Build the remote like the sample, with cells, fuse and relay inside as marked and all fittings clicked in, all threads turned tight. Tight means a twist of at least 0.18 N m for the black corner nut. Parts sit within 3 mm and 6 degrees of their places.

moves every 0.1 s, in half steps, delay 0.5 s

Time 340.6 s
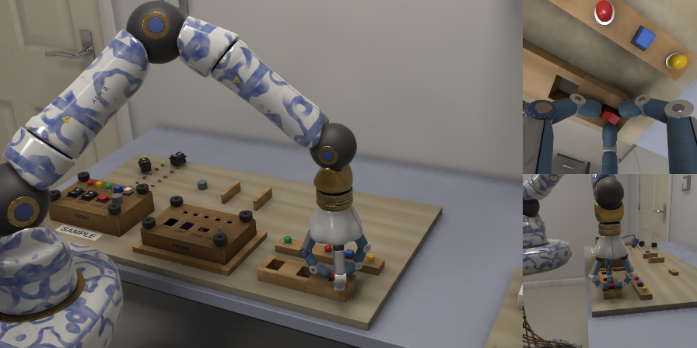C526 R516683514500600500587500451023t500481633i517510633m483509633e451574530

Rt500506496i490495493m510495493
hold
hold
R500500500
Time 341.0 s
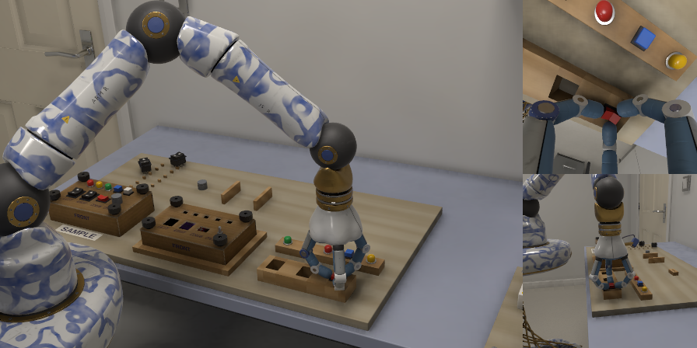C526 R516683514500600500587500451020t500482633i516509633m484509633e451574530

Rt500504498i489497494m511497494
hold
hold
R500496500
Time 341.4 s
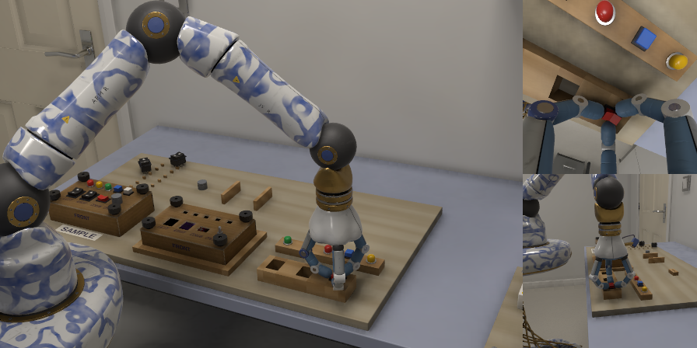C526 R516683514500600500587500451018t500484631i516507632m484507632e451574530

R500494500
R500490500
R500486500
R500480500i489498494
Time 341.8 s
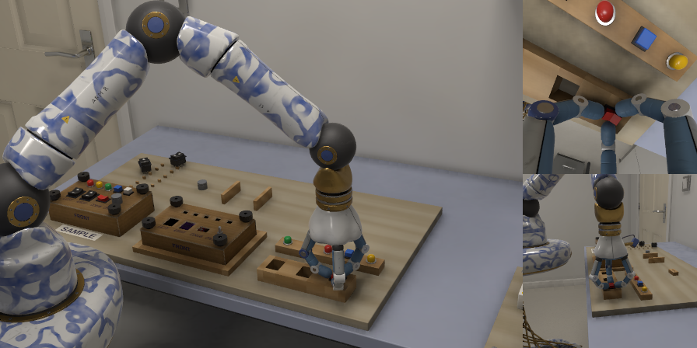C526 R516683514500600500587500451018t500484631i516507632m484507632e451574530

R500478500
R500486500
hold
hold
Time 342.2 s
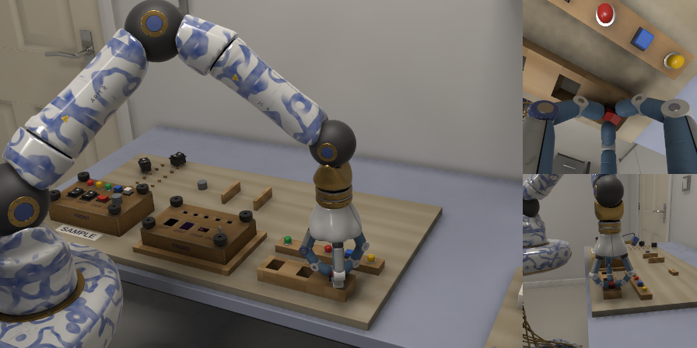C526 R516681514500600500587500451018t500484631i516507633m484507633e450573530

R495474503e488492507
R487450509m512497493
R465446523i488498493
R442456540499500498500
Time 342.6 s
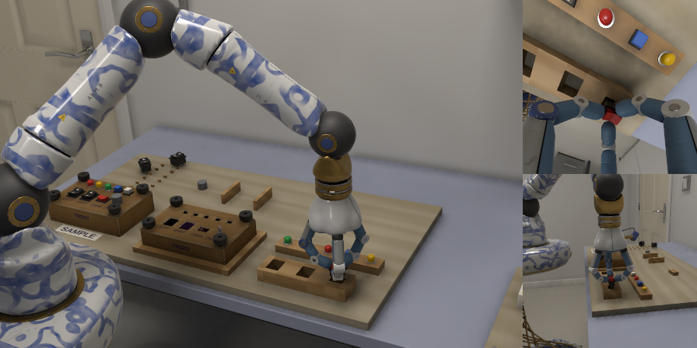C526 R516678514500600500587500451018t500484631i516507633m484508633e449572529

R425474551
R415488557499500498500m512498493
R412498560t500503498
R410500561497498499500
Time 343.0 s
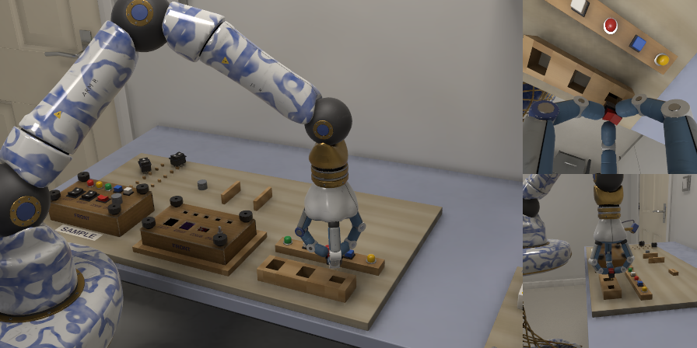C526 R513671516500600500587500451018t500484631i516507633m484508633e446569530

R411500559
R411500559500500500500
R412500560500500500500t500501499
R412500560499500498500e433482497
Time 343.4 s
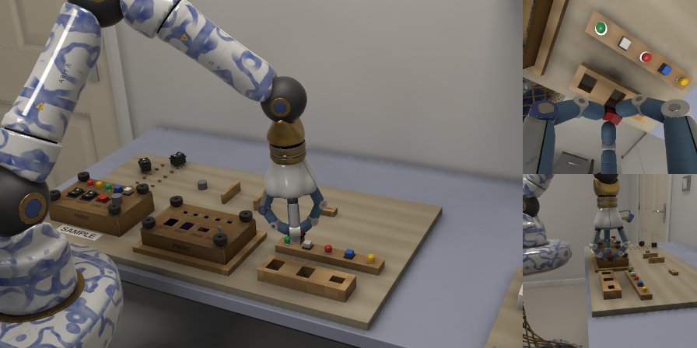C526 R497666527503600500587497451018t500484631i516507633m484508633e430559532

R411500559499500498500t500501500e435486496
R415502557i488499493
R437518543500500500500
R463532524
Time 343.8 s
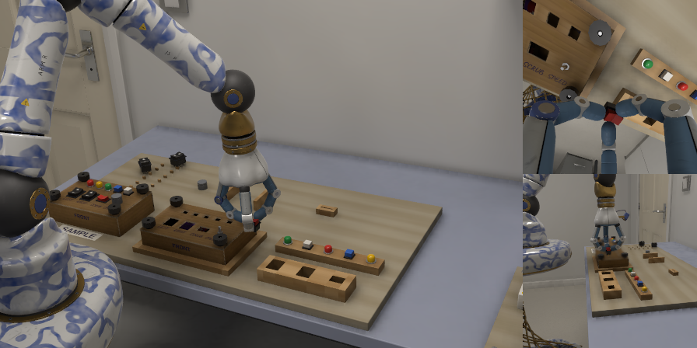C526 R479666538504600499587496451017t500485630i516507633m484508633e414552533

R485524510
hold
hold
hold
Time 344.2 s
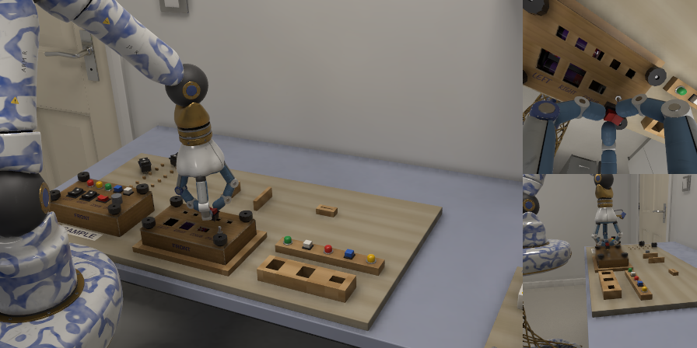C526 R460667551506600498587494452018t500485631i516507633m484508633e400549532

Rt500501500
Rt500500499i487499493m513498493
R499504503499500498500t500499500
R498514505499502494500
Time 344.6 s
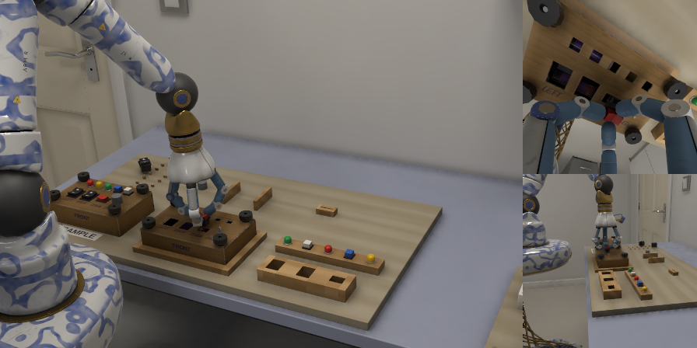C526 R455671554506600498587494452017t500485631i516507633m484508633e399550534

R498520505499502494500t500503499i490496494m510496494
R499522503t500503498
R500516500499500498500
hold
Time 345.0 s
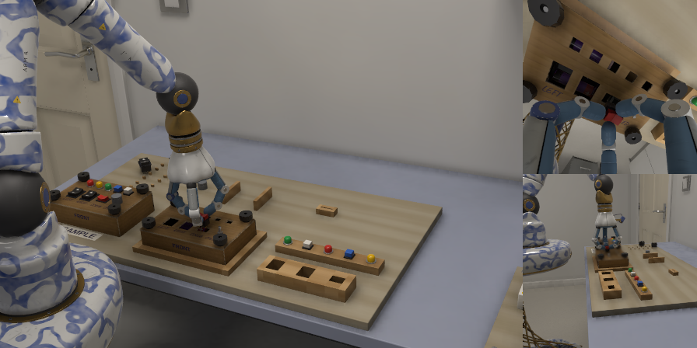C526 R455671554506600498587494452018t500485631i516507633m484508633e399550534

hold
hold
Rt500502499i492497496m508497496
Rt500501500i497499499m503499499
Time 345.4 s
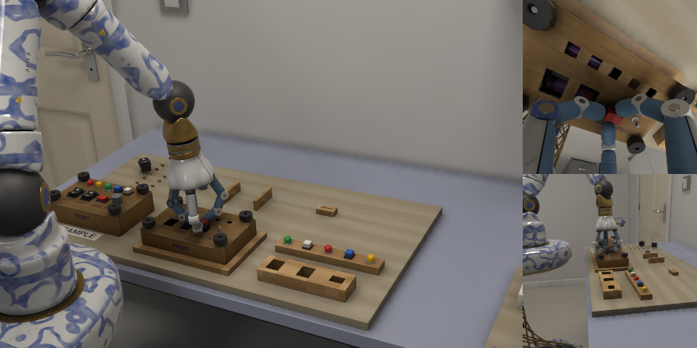C526 R455676555509600497587491451017t500485631i516507633m484507633e399552537

Rt500499500i501500500m499500500
Rt500498500i501501500m499501500
Rt500497500i502501500m498501500
Rt500494501i505504500m496503500
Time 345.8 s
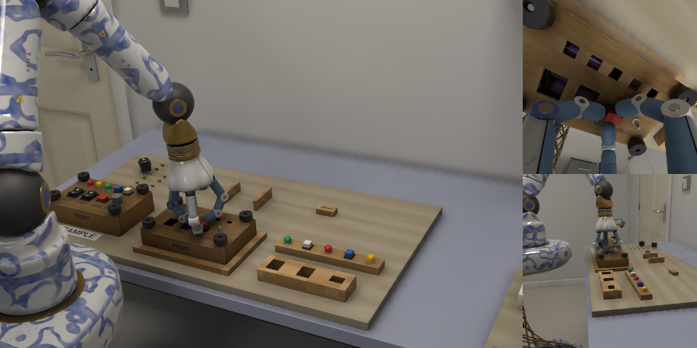C526 R455676555509599497587490451017t500485631i516507633m484507633e399552538

Rt500494501m496504500
Rt500495501i503503500
Rt500497501i501502500m499502500
hold
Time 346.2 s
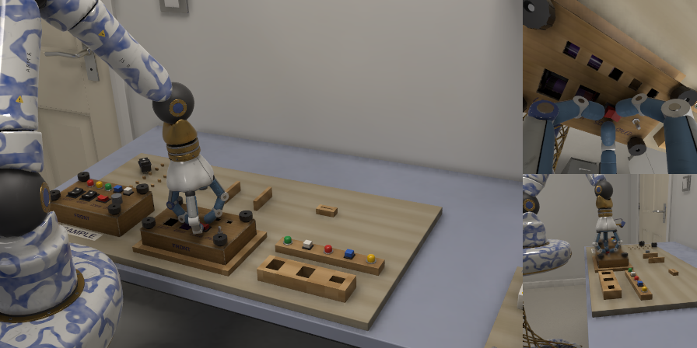C526 R455676555509599497587490451019t500484631i517507633m483508633e399552538

hold
hold
R498478508500502500500t500495500i504503500m496503500
R491458521501506502500t500493500i506504500m494504500
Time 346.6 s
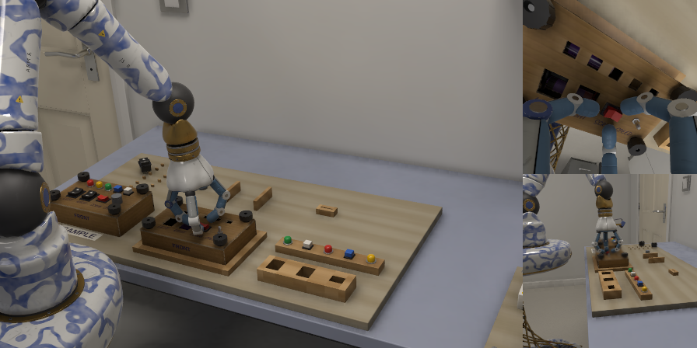C526 R455676555509599497587490451031t500477632i521511633m479511633e399552538

R477464551501512502500i505503500
R465480580503518501500
R459492597503522501500
R458498599504522503500
R458500599504522503500
R456500600504522503500
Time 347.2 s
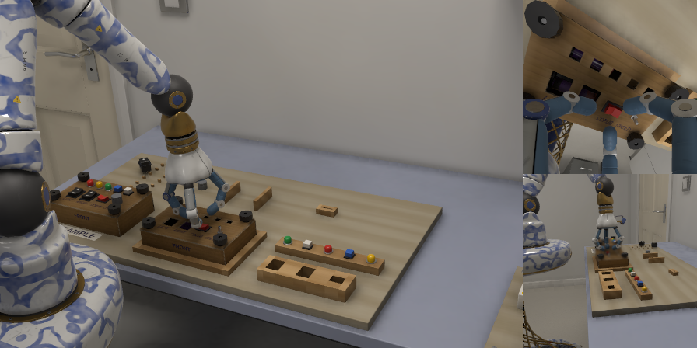C526 R454671557509600497586491449039t500472632i524514633m476514633e396551536

R456500600504522503500
R458500599505524504500
R456500600505524504500
R456500600504522503500
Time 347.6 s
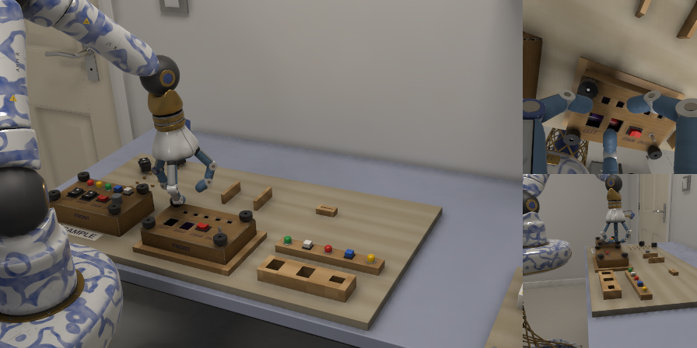C526 R445669577508600497577492437045t500469632i526515633m473516633e388555543

R458500599504522503500e481552544
R458500599504522503500
R458502599504522503500
R458502599504524503500
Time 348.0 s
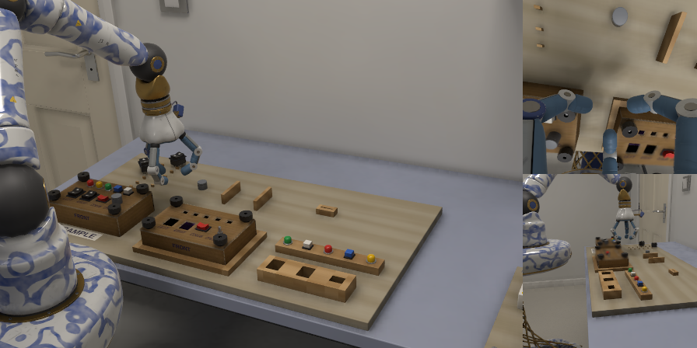C526 R436669599505600498565495424045t500469632i526515633m473516633e382563552

R460500600505524504500
R460504596505522504500
R473522569504516503500
R485538540503508501500
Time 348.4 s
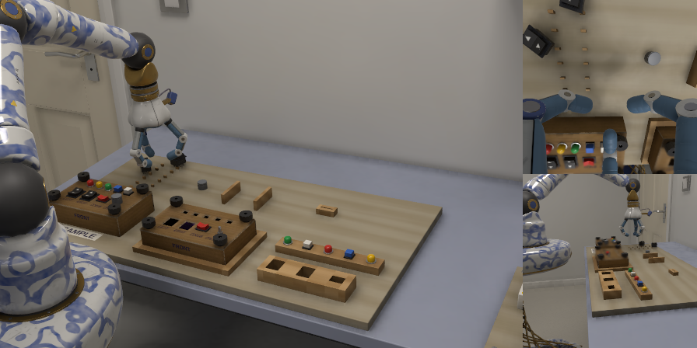C526 R425669621503600498551497414045t500469632i526515633m473516633e378575562

R496526518503504501500
hold
R502500499
hold
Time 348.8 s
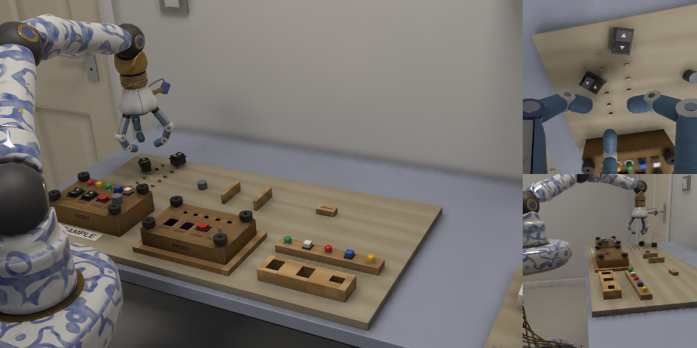C526 R416669642501600499535499406045t500469632i526515633m473516633e381589571

R500504500
R502520499
R503538501
R503542501
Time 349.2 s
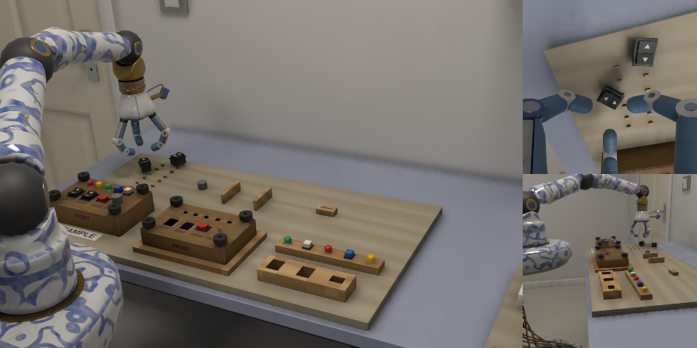C526 R414675648500600500531500405045t500469632i526515633m473516633e383596574

R500532500
R499516498
R500504500
hold
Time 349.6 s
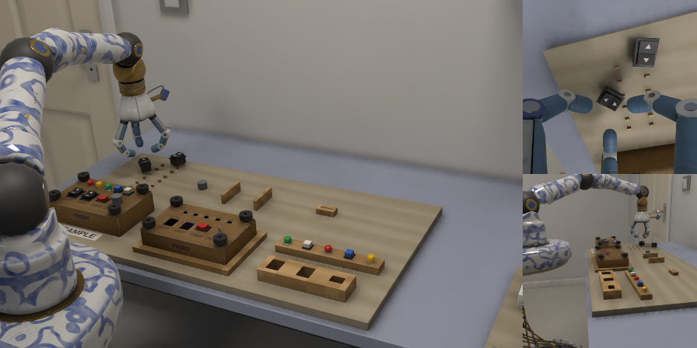C526 R414677647500600500531500405045t500469632i526515633m473516633e383596574

hold
Rt500503500i495497499m505497499
hold
Ri495497500m505497500
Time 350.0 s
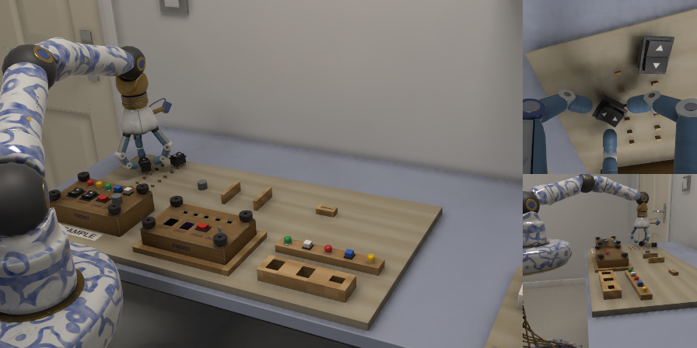C526 R414683647500600500531500405045t500469632i526515633m473516633e383599575

Rt500506500i496498500m504497500
Rt500505500i496498500m504498500
Rt500504500i496498500m504497500
Rt500503500i499500500m501500500
Rt500503500i500500499m500500499
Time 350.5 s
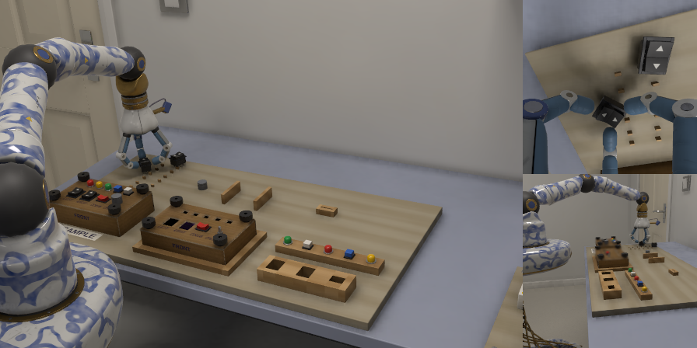C526 R414684648500600500531500405038t500472632i523513632m477513632e383599575

Rt500499500i498499499m502500499
Rt500501498i495497497m506497497
Rt500503497i491495495m509495495
Rt500506497i489495494m511494494
Rm511495494
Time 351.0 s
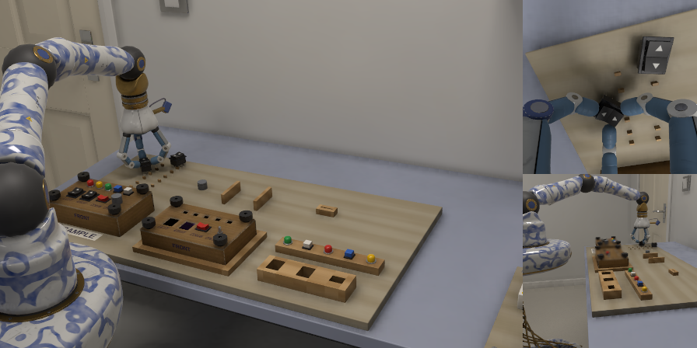C526 R414683647500600500531500405030t500477633i520511633m479511633e383599575

hold
R500498500
R500494500t500505497
R500490500m512497494
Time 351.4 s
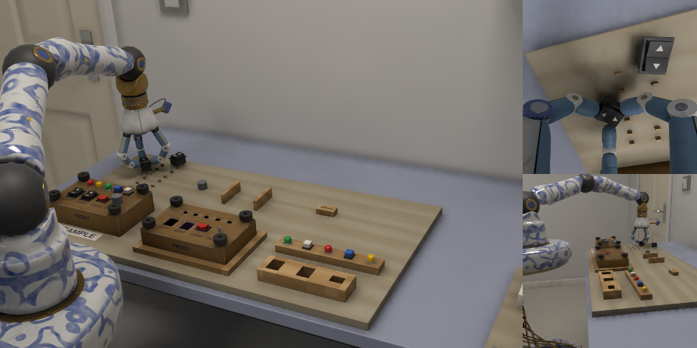C526 R414684648500600500531500405029t500477632i520510633m479511633e383599575

R500484500t500502499
R500486500i489497494
R500492500
Ri488498494
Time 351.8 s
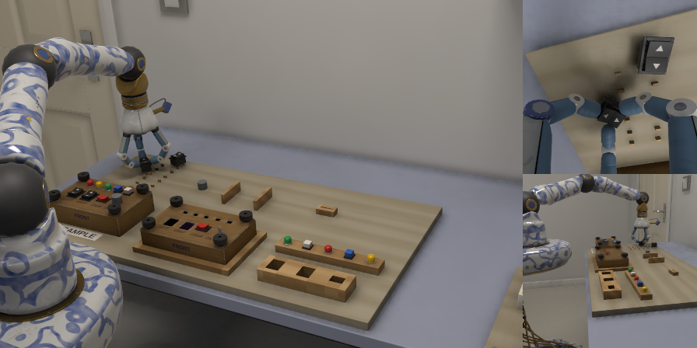C526 R414683648500600500531500405027t500480631i520509632m479509633e383599575

hold
Rm513497494
R501486497m513498493
R502460495498498501500
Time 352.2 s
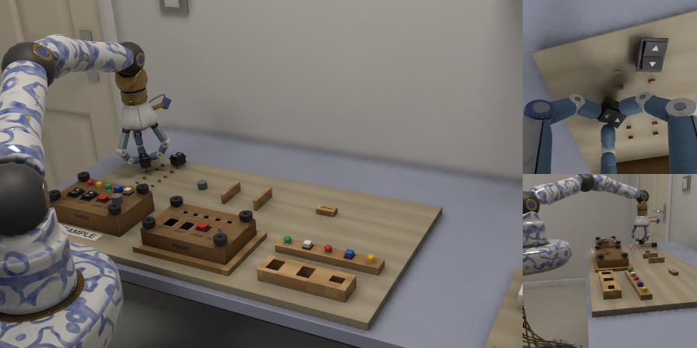C526 R414681648500600500531500405027t500480631i520509632m479509633e383598575

R504440482500486500500
R513434464500470500500e485442472
R518442440500454500500i488499494
R523462420500440500500
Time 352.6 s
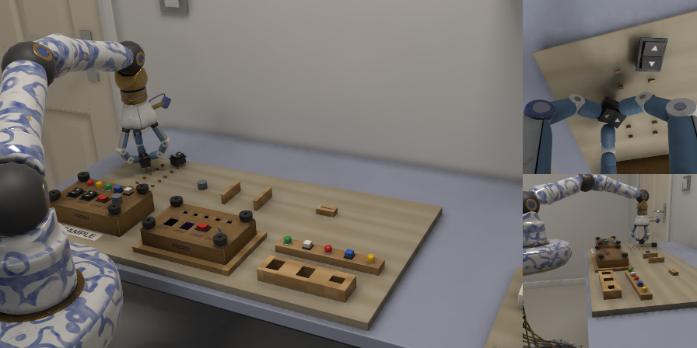C526 R414680648500600500531500405027t500480631i520509632m479509633e383598575

R527480406499428498500t500501499
R528494399499422498500
R530500398499422498500
R529500396498420496500t500501500m513498493
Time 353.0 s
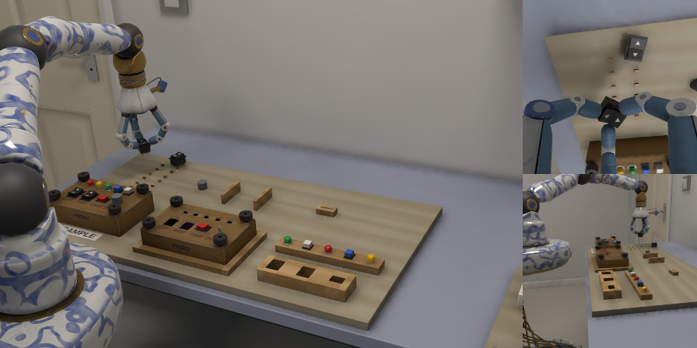C526 R416668642500600501545500411027t500480631i520509632m480510633e382589571

R529500396500420496500
R530500398498420496500i487499494
R530500398498420496500
R530500398498420496500
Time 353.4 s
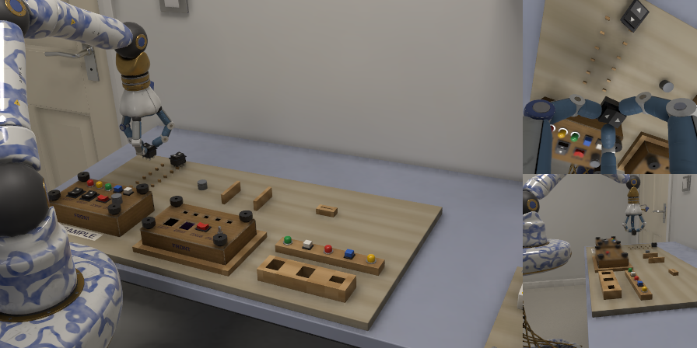C526 R422664622500600502585501447027t500480631i520509632m480510633e380571560

R530498398498422496500
R530498398498422496500
R529500401497422495500t500499500
R528502404497424495500
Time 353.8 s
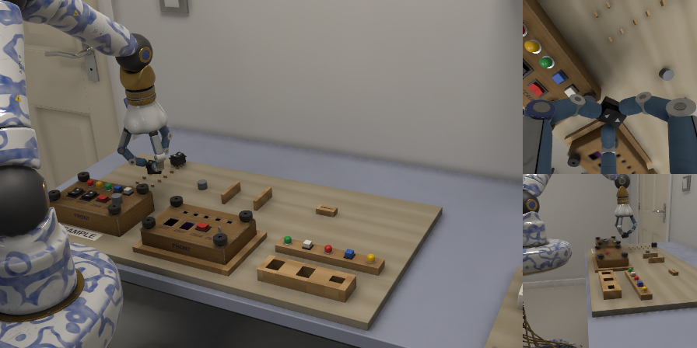C526 R428664600502600503600498505027t500480631i520509633m480510633e386557545

R522512422496440497500t500503498i489496494m511496494
R516530453497464499500t500503498
R508534480499484498500
R503518494
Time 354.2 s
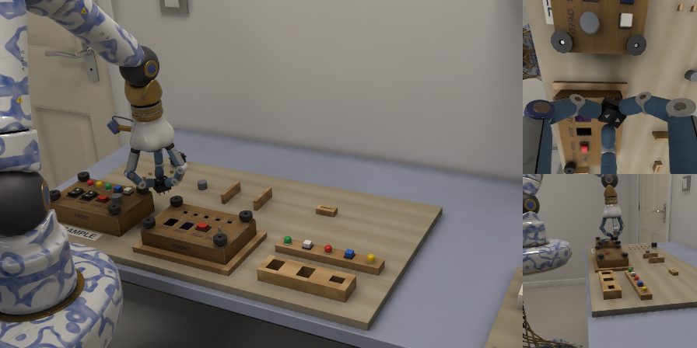C526 R435664577502600505580495560027t500480631i520509633m480510633e395547529

hold
hold
R500500500
R500504500498498501500i489497494
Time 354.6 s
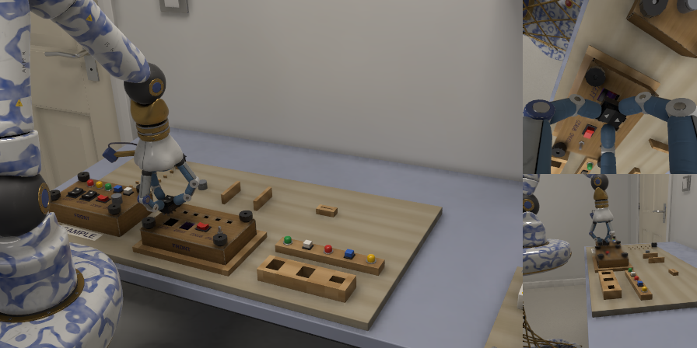C526 R439668563502600505551495586027t500480631i520509633m479509633e399544521

R499512503499498503500
R499518503501498502500e502508521
R500518500501498502500e501508520
R500516500
R500514500
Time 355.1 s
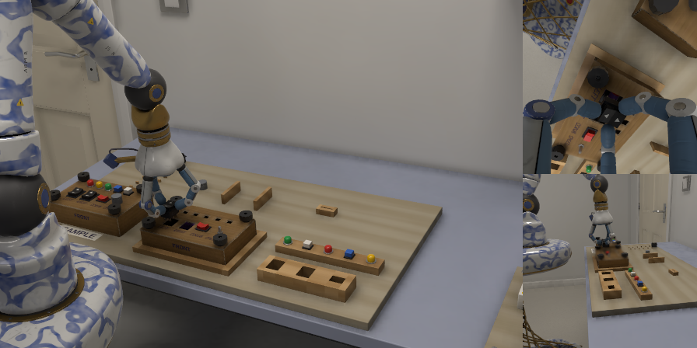C526 R439670563503600505551495586027t500480631i520509633m479509633e400545522

R500510500
R500504500
hold
hold
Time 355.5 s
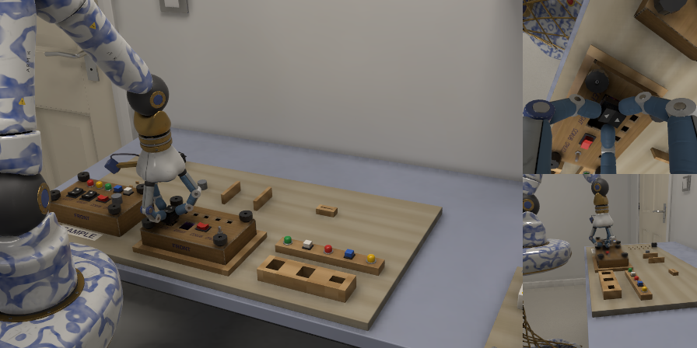C526 R439673563501600504549495587027t500480631i520509633m479509633e400546526

R500500500t500501499i494498497m506498497
Rt500500501i499500500m501500500
Rt500499500i501501500m499501500
Rt500498500i502501500m498501500
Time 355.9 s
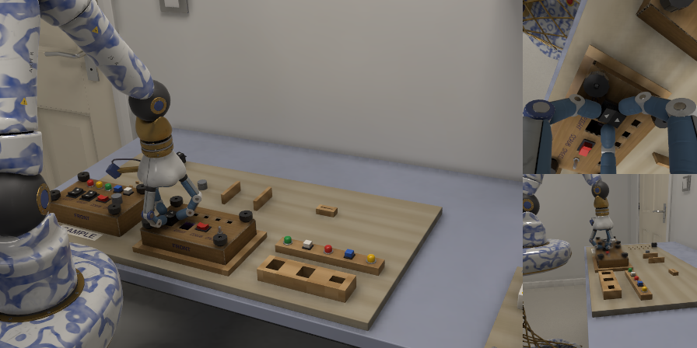C526 R439675563501600505549495587027t500480631i520509633m479509633e401547528

Rt500497500i503502500m497502500
Rt500495501i503503500m497503500
Ri502503500
Rt500497501i501503500m499502500
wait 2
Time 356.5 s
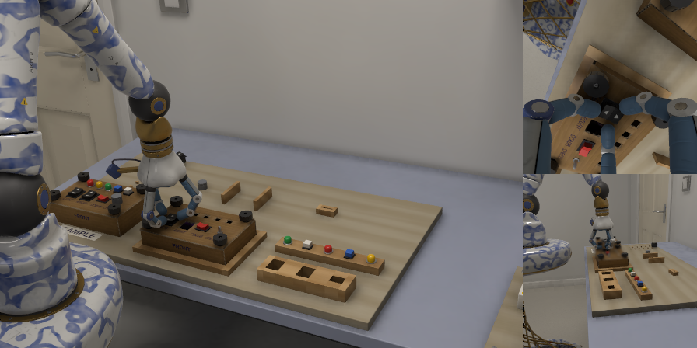C526 R439675563501600505549495587028t500479631i521509633m479510633e401547528

Rt500499500
Rm501501499
hold
hold
R500476500
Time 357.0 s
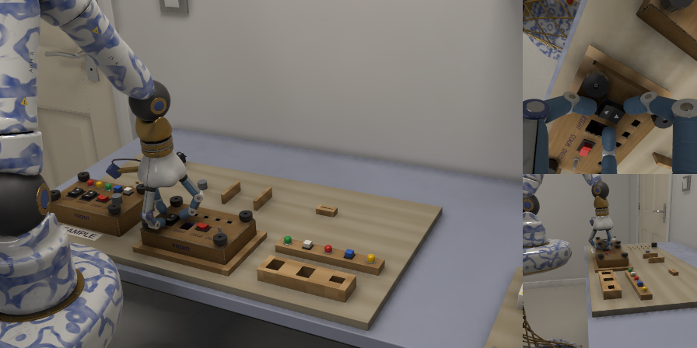C526 R439675563501600505549496587038t500473632i524513633m476513633e401547528

R500454500
R499448498
R500454500
R500472500
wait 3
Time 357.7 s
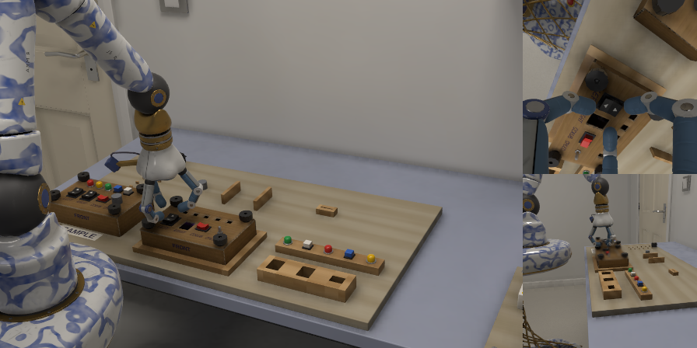C526 R439672563501600505549495587038t500473632i524513633m477514632e400546524

B500501500
B501508500
B501519501
B502529501
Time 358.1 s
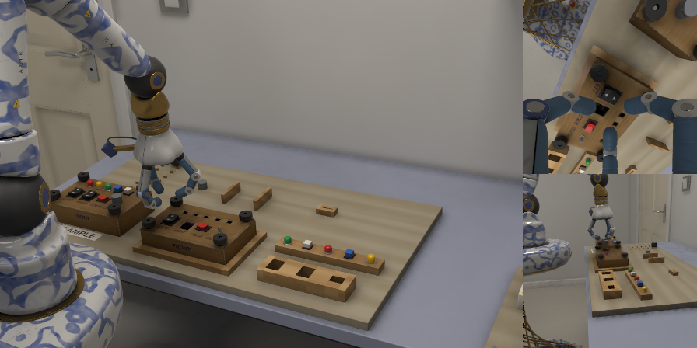C526 R439664563501600505549495587038t500473632i524513633m477514632e399544518

B502533501
B502530501
B501519500
hold
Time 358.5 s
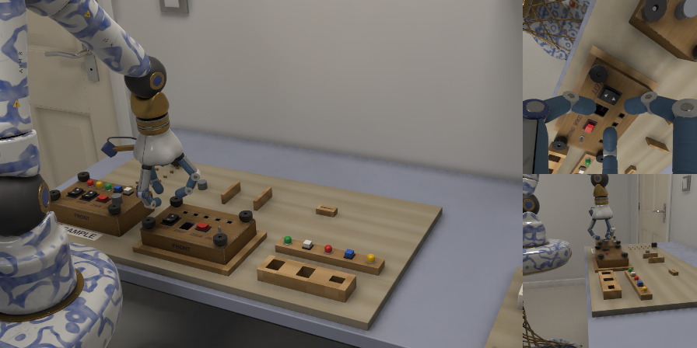C526 R438664564501600505549495587038t500473632i524513633m477514632e398544519

hold
hold
hold
hold
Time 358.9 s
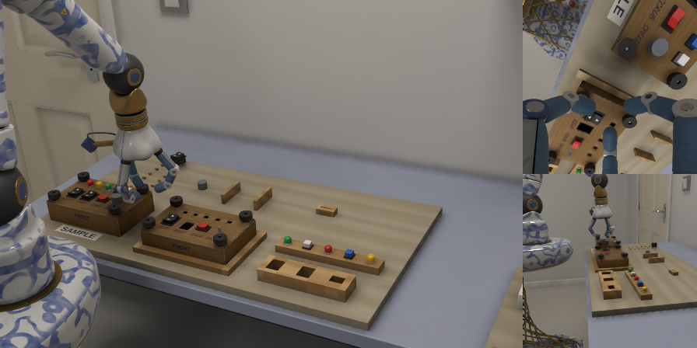C526 R426664571501600504549496587038t500473632i524513633m477514632e387544526

hold
R503504528500502500500t500496500i503502500m497502500
R506508558498506501500
R510510583498508501500
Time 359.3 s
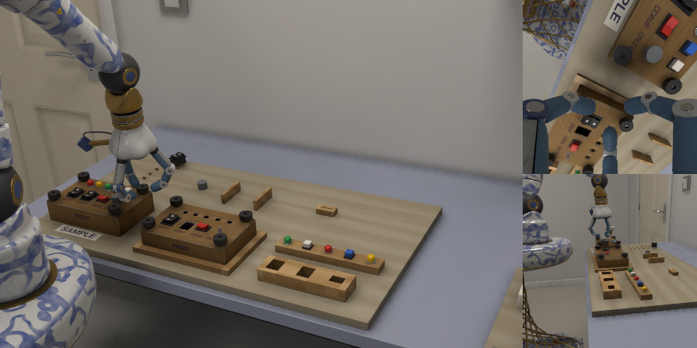C526 R425664572501600505549495587038t500473632i524513633m477514632e385544527

R512512595500508500500
R510514601500510500500
R510514601500510500500
R511512603500508500500
